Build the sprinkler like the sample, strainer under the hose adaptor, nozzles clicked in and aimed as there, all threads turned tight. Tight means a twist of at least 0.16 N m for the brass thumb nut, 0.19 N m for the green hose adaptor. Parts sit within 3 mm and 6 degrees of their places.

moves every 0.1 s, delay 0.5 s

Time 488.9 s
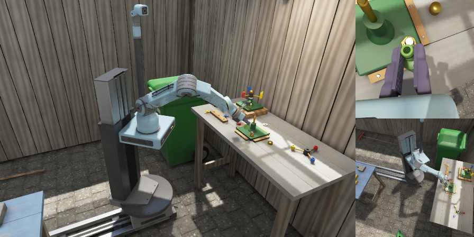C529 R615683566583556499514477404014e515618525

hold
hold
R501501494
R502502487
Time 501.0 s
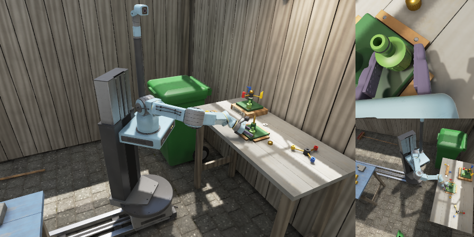C529 R621701558585542470467500406042e524649520

R488500507
R484500507
R485500507e495503494
R492500502e496504495
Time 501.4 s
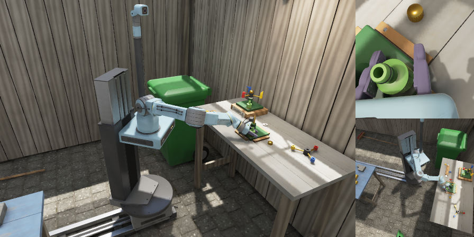C529 R626701556585542469466500406041e527649523

R500500497e498501498
Re499499499
R501500498
hold
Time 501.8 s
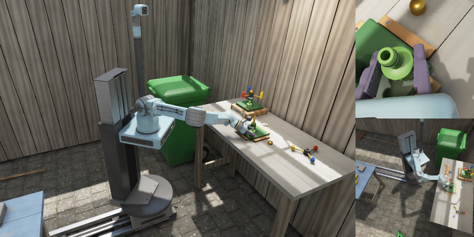C529 R621701559585542469466500406041e525649521

hold
R496500498
R494500497501500500500
R502500495
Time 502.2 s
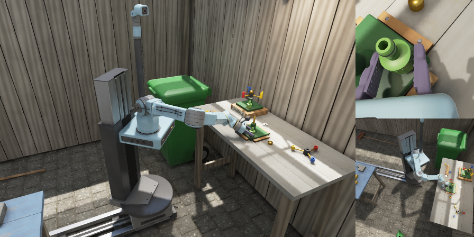C529 R621701559585542469466500406041e525649520

R511500495
R516500493
R516500493
R512500499
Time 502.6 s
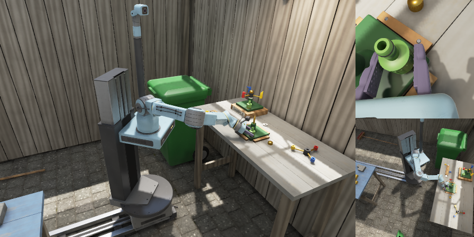C529 R620701558585542469466500406042e524649519

R506500506
R497500509
R488500507
R483500508
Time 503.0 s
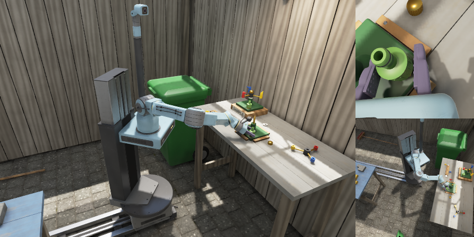C529 R624701556585543470466500406042e525649521

R484500507
R489500500
R494500494
R504500491
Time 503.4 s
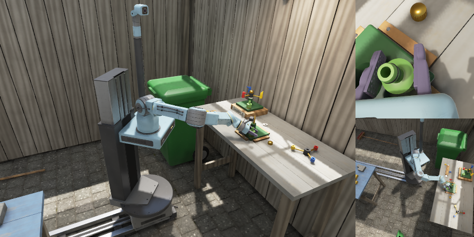C529 R625701558585542469466500406041e526649522

R512500493
R517500492
R516500493
R512500500
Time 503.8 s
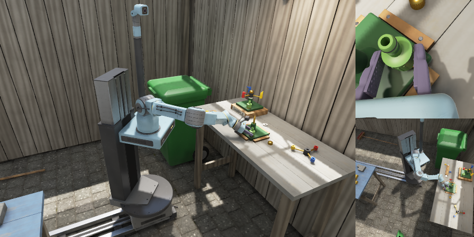C529 R619701559585542469466500406041e524648520

R506500506
R496500509e502505501
R488500507e497504496
R484500508e496499496
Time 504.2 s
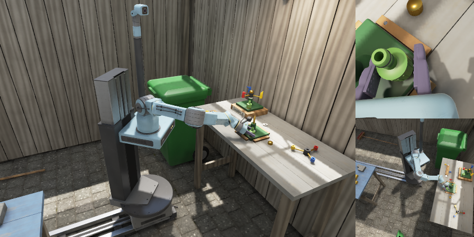C529 R624701556585543470467500406042e525648521

R484500507
R488500500
R494500494
R504500491
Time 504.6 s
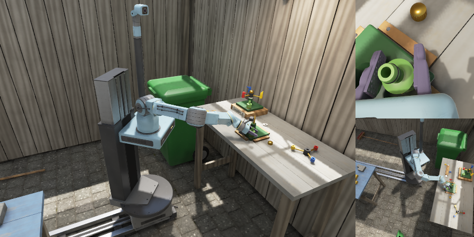C529 R625701558585543469466500406041e526650522

R512500493
R516500492
R516500493
R512500499
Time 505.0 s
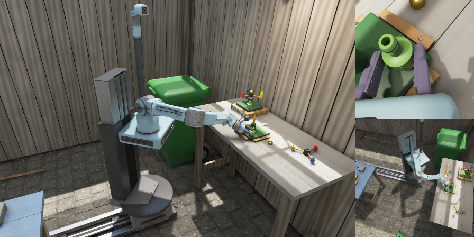C529 R619701559585543469466500406041e524649520

R506500506
R497500509
R488500507
R484500507
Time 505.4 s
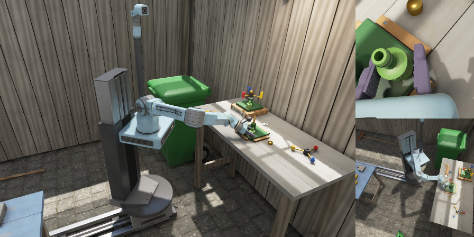C529 R624701556585543470467500406042e525649521

R485500507
R492500502
R499500497
R502500496
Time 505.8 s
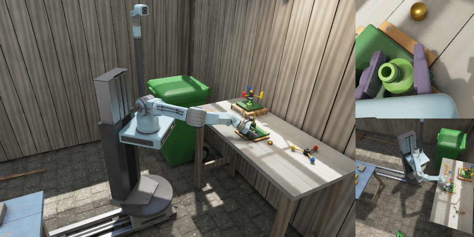C529 R625701558585542469466500406041e526649522

hold
hold
hold
R500500500500493500500
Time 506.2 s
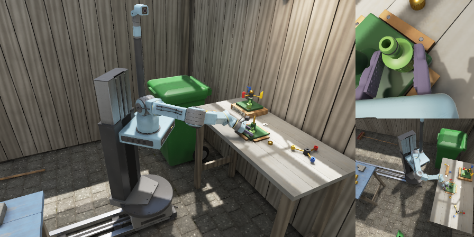C529 R620701559585542470466500406042e525648521

R500499501500486500500e486501486
R501499500500483499500
R503500502500482499500
R504500502500482500500
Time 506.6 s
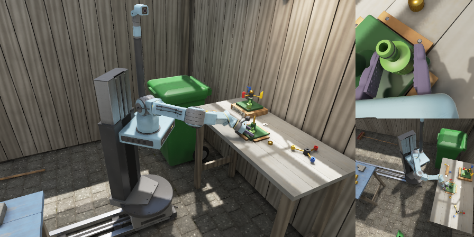C529 R621701559585543470466500406041e525648521

R503500501500482500500
R503500501500482500500
R503500501500483500500
R501500502500490500500
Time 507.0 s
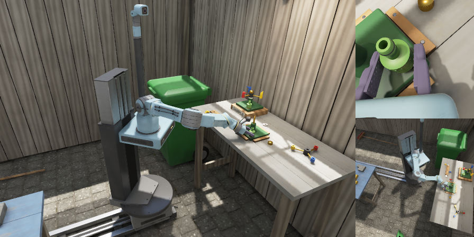C529 R621701559590542490489500401042e519648515

R499500502
R499500502
R500500501
hold
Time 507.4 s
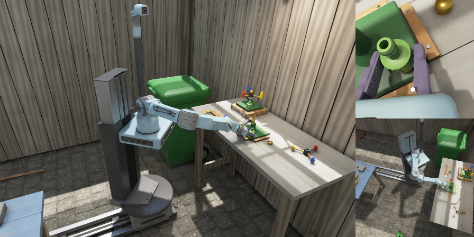C529 R623701560590542513515499401041e515647512

R500500500500500500460
hold
hold
hold
R501500500
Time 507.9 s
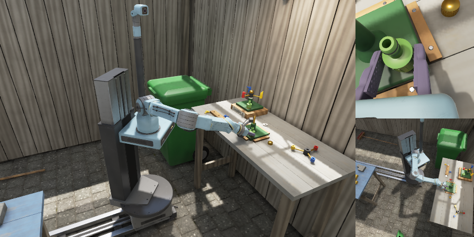C529 R623701560589542516517500402041e514647512

hold
hold
hold
R499500499500508500500
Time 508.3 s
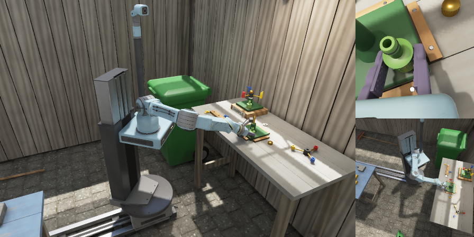C529 R622701560589542516518500402035e514647512

R498500498500516500500
R498500498500519500500
R497500499500520500500
R497500499500521500500
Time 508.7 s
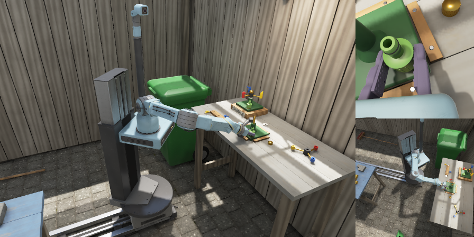C529 R622701560589542516518500402034e515647512

R497500499500520500500
R498500499500520500500
R498500499500522500500
R498500499500523500500
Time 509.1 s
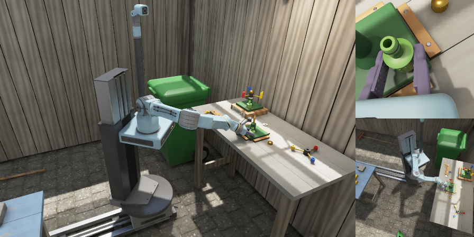C529 R621701560590542493492500400034e518648515

R499500499500522500500
R501500499500515500500
hold
hold
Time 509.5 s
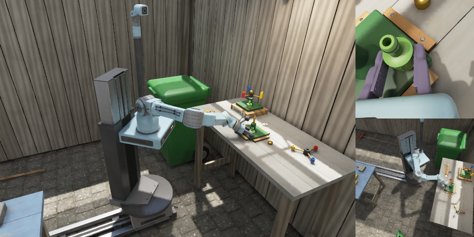C529 R620701560586542470467500406035e524649520

R501500499500502500511
hold
hold
hold
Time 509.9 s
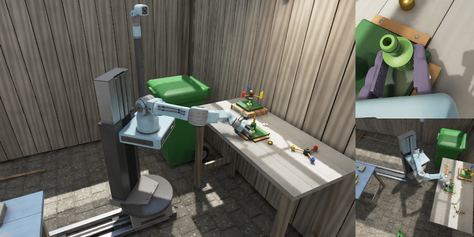C529 R619701560578542454450500414035e530650526

hold
R500500500
R498498500
R496493501
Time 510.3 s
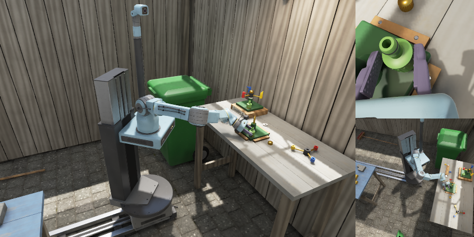C529 R619701560578542453449500414046e530650526

R493487503
R491484505
R491483505e496490498
R494489503e497495498
hold
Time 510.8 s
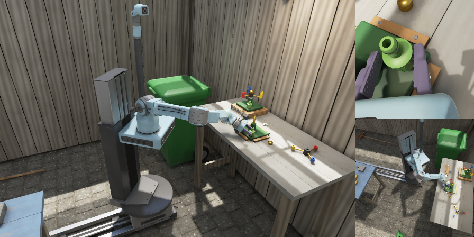C529 R618700560578542453448500414046e530649526

hold
hold
R496480505501498504500
R493461510502495508500
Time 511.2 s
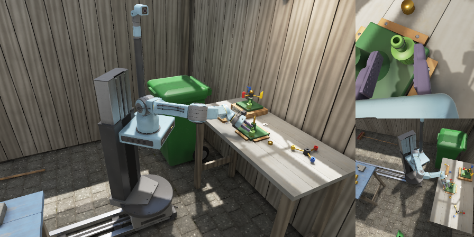C529 R615694562578542453448500414046e528645525

R494451515503493509500e488460504
R502456519503493509500e493468508
R512462526503494509500e503476517
R520469532503494509500e512485524
R529483534503493509500e520499527
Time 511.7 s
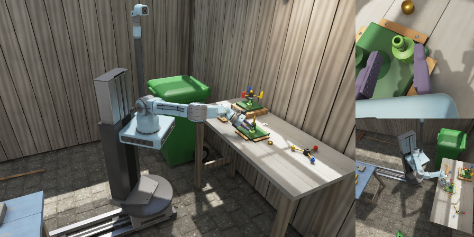C529 R614688563577546455450499413046e526636526

R535495534503493508500e526511530
R537510531502493508500e528521530
R537520529503492508500e528526530
R535528524503492508500e526531528
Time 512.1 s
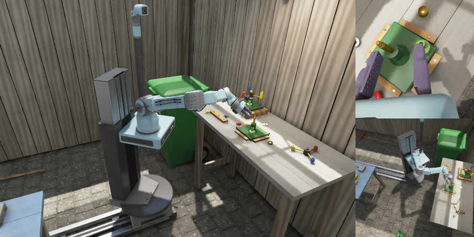C529 R616670573574558465459497409046e526626532

R534533520503493507500e523535527
R531538516503493507500e520536526
R528541513503492507500e518537526
R526545510503492507500
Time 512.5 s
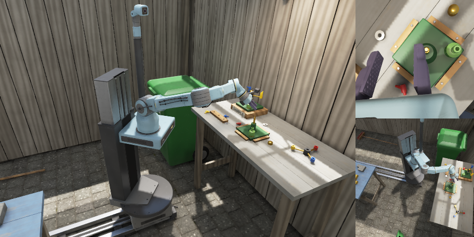C529 R631670587569568475470496405046e538633546

R522543506503493506500
R513527503502495504500
R504510500
R500501499
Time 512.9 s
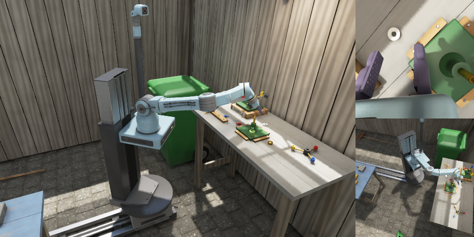C529 R645684595562577486481498402046e547648558

hold
R501502501500500500497
R504509504
R508517507500501500497
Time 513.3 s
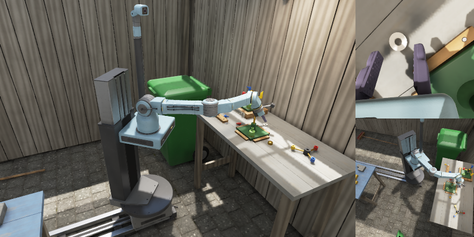C529 R653698598557582494490500401046e550657565

R509519508
R507516505
R505514502
R504512500
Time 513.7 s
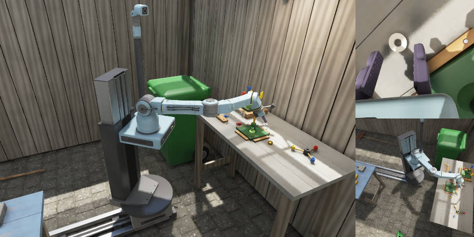C529 R653699598557582494490500401043e551658567

R502507500
hold
R500500500
hold
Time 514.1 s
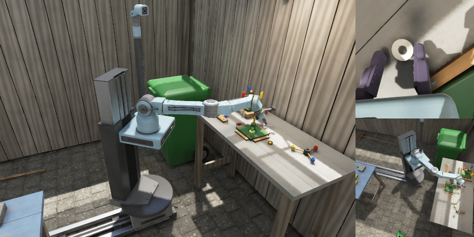C529 R657707600557582494489500401041e552663573

R500500500500500500495
R500500501
R500500503500500500462
hold
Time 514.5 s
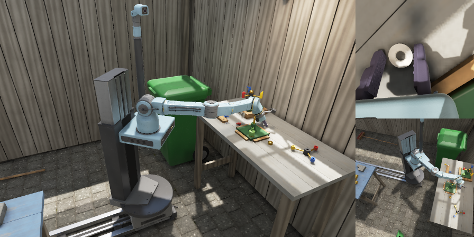C529 R657709600557582494489500401041e552664574

R500500501
hold
hold
hold
R496490499
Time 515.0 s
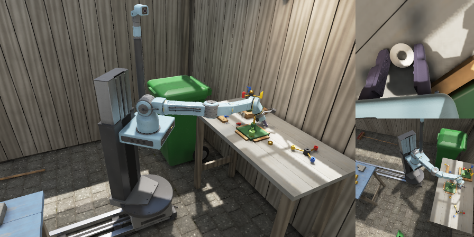C529 R657709601557582494489500401032e553664575

R490481498
R480478494e491485467
R470481493e487484457
R464480489e484481454
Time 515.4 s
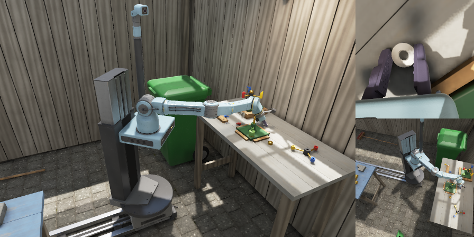C529 R657709601557582494489500401030e553664575

R462477488
R463475487
R463474485
R466471483e478474468
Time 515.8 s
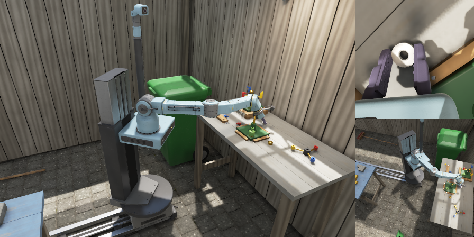C529 R651702600557582494489500401030e550658562

R470469482e479476473
R480467480e481477479
R491465477e484479486
R499475483
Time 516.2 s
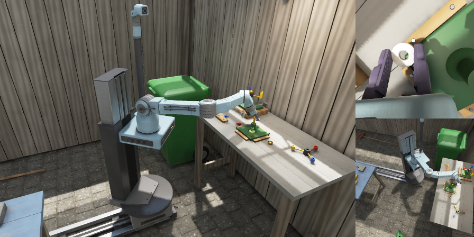C529 R635692595557582494489500401030e541646545

R501489493
R501498499
hold
hold
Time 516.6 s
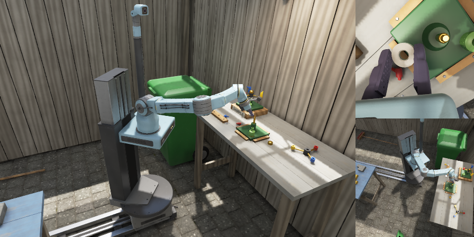C529 R624678586557582494489500401030e533636535

R502501495
R505501489
R506501484
R506501484
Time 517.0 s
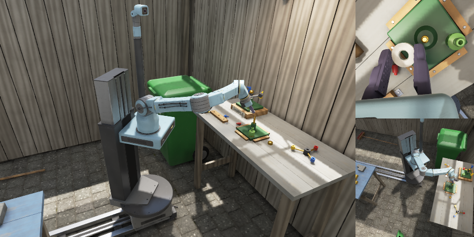C529 R624674583557582494489500401030e532635535

R504502488
R503504494
R501505498
R500505499
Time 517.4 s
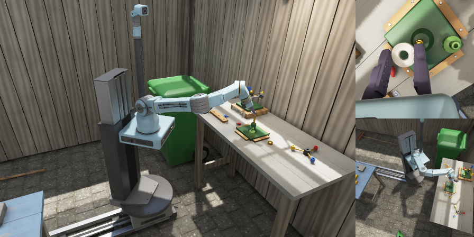C529 R626674579557582494489500401030e532636534

R500505499e501507498
R500505500
R500506500
R500508500
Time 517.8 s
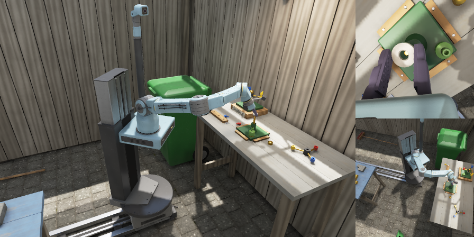C529 R627676576557582494489500401030e531637533

R500510500
R500510500
R500512500
R500516500
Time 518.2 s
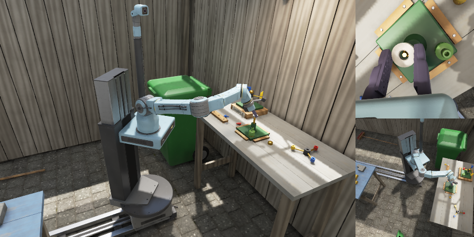C529 R627678576557582494489500401030e532640532

R500517501e501513497
R500516500
R500514500
R500510500
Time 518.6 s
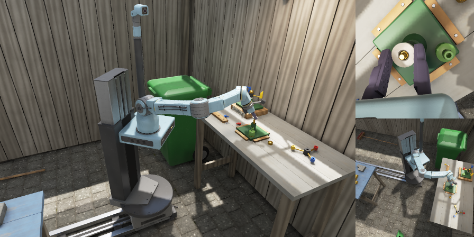C529 R627682576557582494489500401030e532642532

R500505500
hold
hold
R500501500500500500510
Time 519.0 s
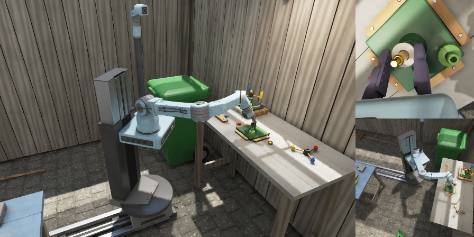C529 R627689576557582494489500401030e533646531

hold
hold
hold
hold
R499500499
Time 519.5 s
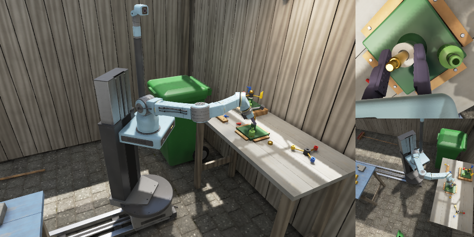C529 R627690576557582494489500401031e533647531

R498497499
R496492499
R494486501
R492482501e495489497
R493482501
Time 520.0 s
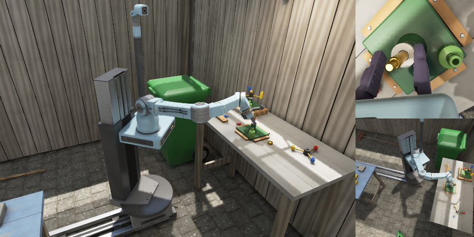C529 R627690576557582494489500401041e533647530

R496490500
R499497500
hold
hold
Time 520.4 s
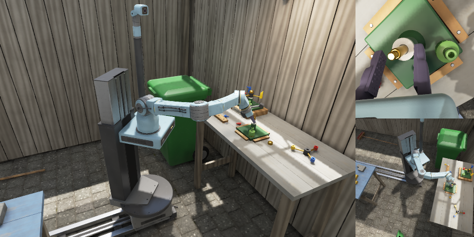C529 R624685576557582494489500401041e531643529

R507483491499501496500
R516466482498502491497e495490498
R522463474498503489500e497496498
R527472469498503489500
R530483465498503489500
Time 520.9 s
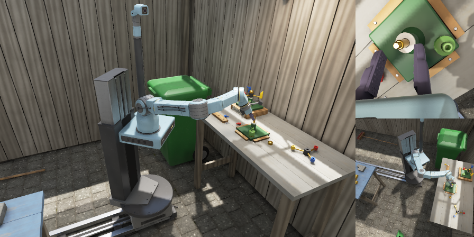C529 R623683576557582494489500401041e530641529

R531490463498502489500
R532498462498502489500e505518499
R532504463498502489500e508523501
R531511464498503489500e508527502
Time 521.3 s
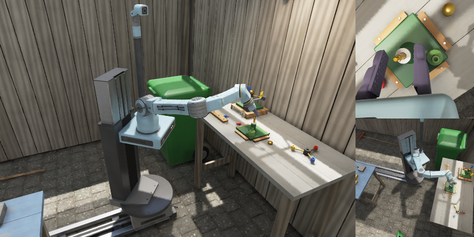C529 R631670567566574490486499401038e529639528

R530516466498503489500e508527504
R528522468498502489500e508528505
R527528471497502489500e509530508
R524534475498502489500e509532509
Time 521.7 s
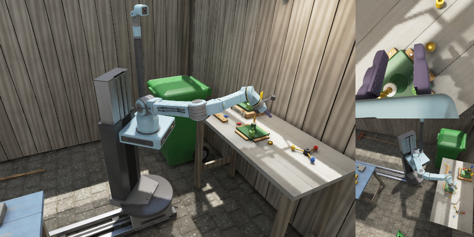C529 R644667551577562485482499402038e531646528

R520538479498502489500
R516541483498502489500
R513540487498502490500
R508528494499501493500
